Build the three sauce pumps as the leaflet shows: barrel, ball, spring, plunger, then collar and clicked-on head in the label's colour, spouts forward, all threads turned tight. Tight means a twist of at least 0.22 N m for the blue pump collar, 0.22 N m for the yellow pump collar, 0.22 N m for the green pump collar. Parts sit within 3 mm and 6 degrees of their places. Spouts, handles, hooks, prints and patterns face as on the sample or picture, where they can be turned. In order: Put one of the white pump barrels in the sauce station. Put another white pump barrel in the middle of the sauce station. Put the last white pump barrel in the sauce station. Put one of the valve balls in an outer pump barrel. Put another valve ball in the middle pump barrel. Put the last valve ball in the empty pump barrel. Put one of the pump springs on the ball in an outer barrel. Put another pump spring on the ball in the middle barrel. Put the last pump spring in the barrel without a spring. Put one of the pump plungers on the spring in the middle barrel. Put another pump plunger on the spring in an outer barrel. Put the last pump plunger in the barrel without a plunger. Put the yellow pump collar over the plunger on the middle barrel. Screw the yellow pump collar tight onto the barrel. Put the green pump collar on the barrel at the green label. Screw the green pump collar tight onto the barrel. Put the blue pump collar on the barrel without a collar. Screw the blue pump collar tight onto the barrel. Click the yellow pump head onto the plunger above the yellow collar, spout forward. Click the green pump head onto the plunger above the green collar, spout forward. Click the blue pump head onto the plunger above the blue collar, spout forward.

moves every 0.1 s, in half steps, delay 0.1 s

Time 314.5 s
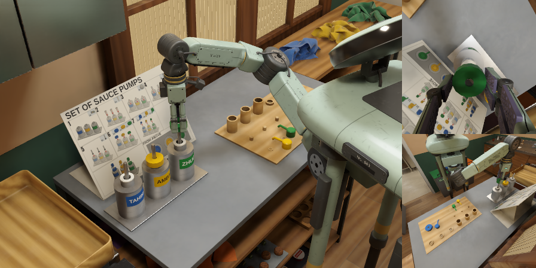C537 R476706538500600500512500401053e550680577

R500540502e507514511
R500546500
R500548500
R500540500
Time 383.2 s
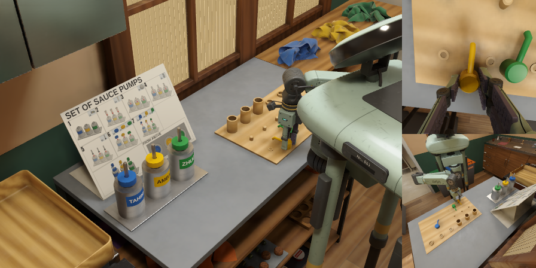C537 R568751570500600500556500583032e658701560

hold
hold
hold
R490478493500498500500
R475454484500492500500
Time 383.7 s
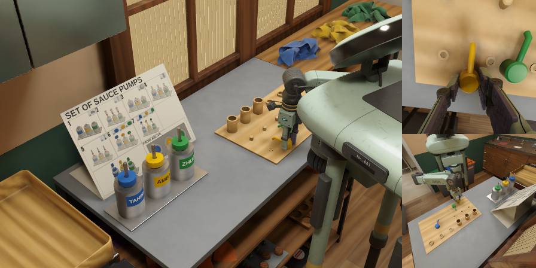C537 R568750570500600500555500583032e657700561

R450438467500476500500
R427434451500458500500
R415438446498440500500
R415446448498428500500
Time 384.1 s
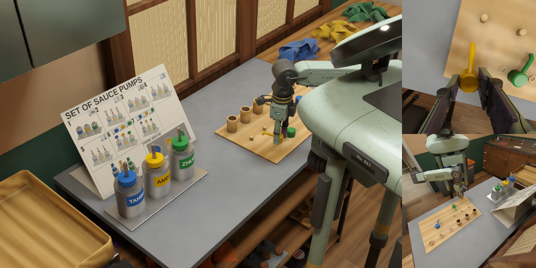C537 R554736561500600501530499595032e642691572

R419454452498426500500
R417456452498426500500
R417456452498426500500
R417458452500426502500
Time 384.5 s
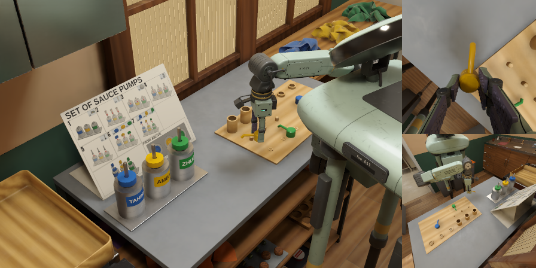C537 R537727551501600500476500597032e618686584

R413458454500424502500
R413460454500424502500
R413464456500426500500
R411464458500426502500
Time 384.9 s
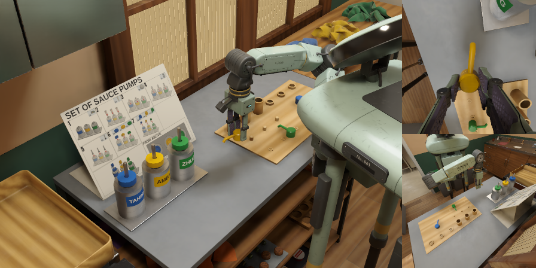C537 R519718541501600500429500570032e591683588

R409464460500426502500
R409464460500424502500
R411466460500426500500
R408468462500426500500e404480463
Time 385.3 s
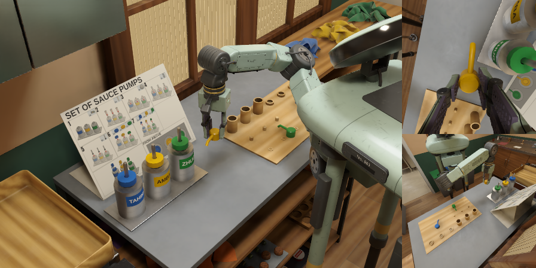C537 R500711532501600500403501523032e565683584

R406470464500426502500e413478456
R406470466500424502500e409490454
R406474466500426502500
R404476467500426502500
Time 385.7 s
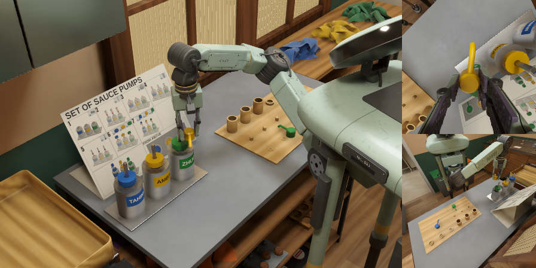C537 R480704525501600500405501469032e546680574

R404482467500426502500e422492439
R408488472500430502500e438482438
R425500479500442504500
R449512487500456504500
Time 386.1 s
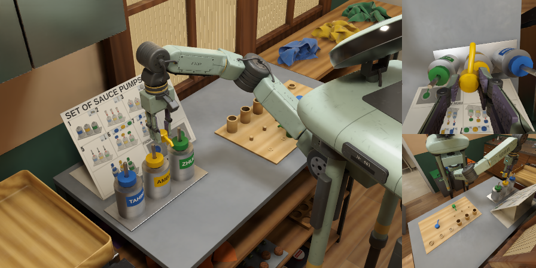C537 R461702518501600499431500428032e531678562

R476512496500478502500
R492504501500492502500
R500500502
hold
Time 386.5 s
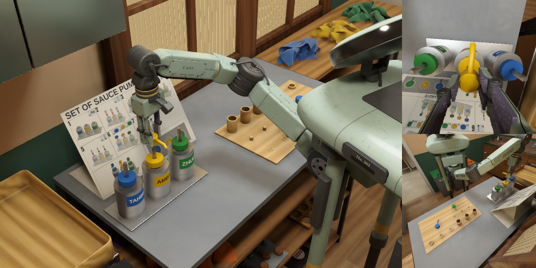C537 R458703518500600500439500421032e529680561

hold
R498504502
R498510502
R498516502
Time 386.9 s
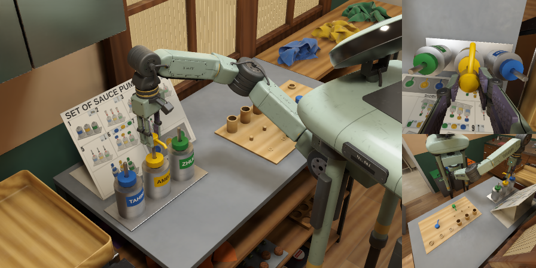C537 R458704518500600499439499421032e529680561

R498518502
R500518500
R500524500
R500528500
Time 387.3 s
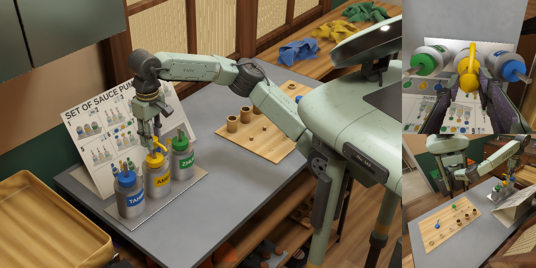C537 R458707518499600499439499421032e529682562

R500530502
R498530502
hold
hold
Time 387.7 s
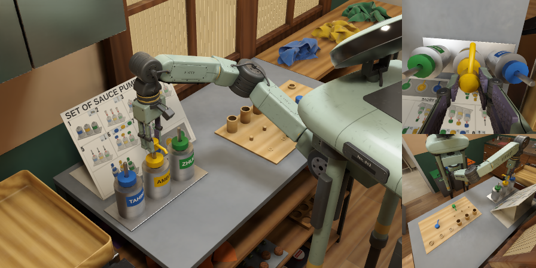C537 R458708518499600499438499421032e529683563

R498514502
R498508502
R498506502
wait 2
R500500500
hold
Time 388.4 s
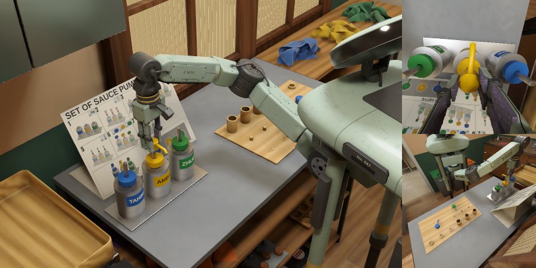C537 R458708518500600499438499421032e529682562

hold
hold
R500500500500500500514
hold
hold
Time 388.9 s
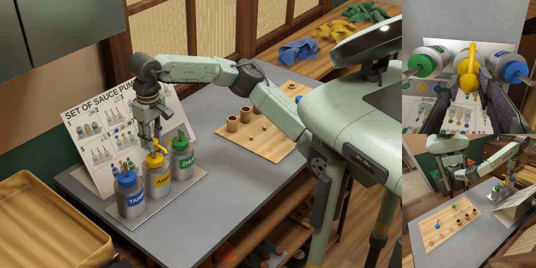C537 R458708518500600499438499421036e529682562

hold
hold
hold
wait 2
R500478502500500500503
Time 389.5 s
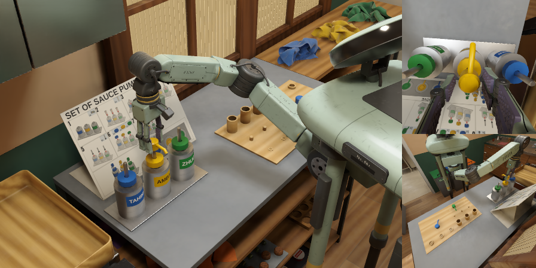C537 R458708518500600499438499421046e529682562

R502454502
R514436507500504500500
R529436516500510500500
R554450534500522500500
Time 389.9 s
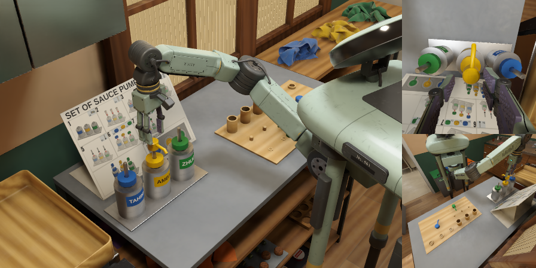C537 R461697520500600499436499423049e531677561

R577468547500536498500e571474545
R594488559500554498500
R602502561500568498500
R606516561500576498500
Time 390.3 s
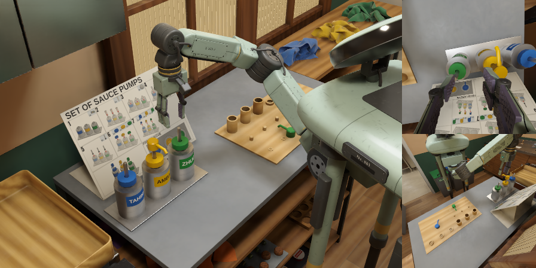C537 R479693531500600500413499450049e549673572

R604522561500578498500
R602528561500576498500
R602532561500578498500
R602536561498578498500
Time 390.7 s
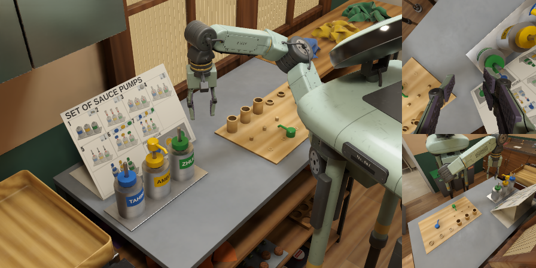C537 R500698543499600500400499503049e575672581

R600538559498578498500
R600540559500578498500e636506501
R600542559500576498500e635506489
R598544557500574500500
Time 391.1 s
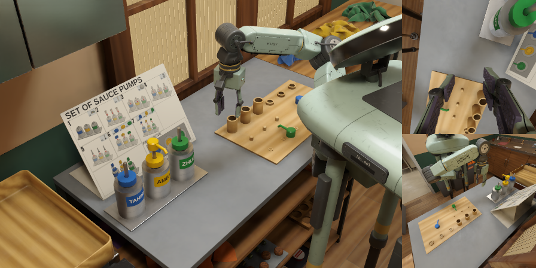C537 R521707556500600500417500556049e603674582

R594544557500574500500
R592546556500574498500
R593548554500574498500
R595552555500576498500
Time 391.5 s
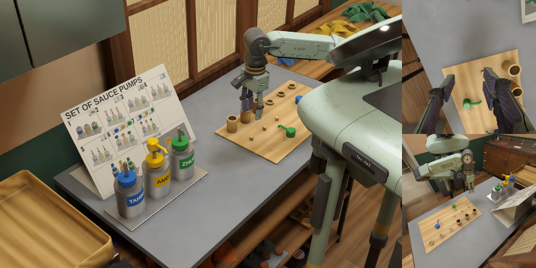C537 R541717568500600500458500591049e628678575

R593552554500576500500
R593556554500576500500
R591558554500574500500
R587560552500574498500
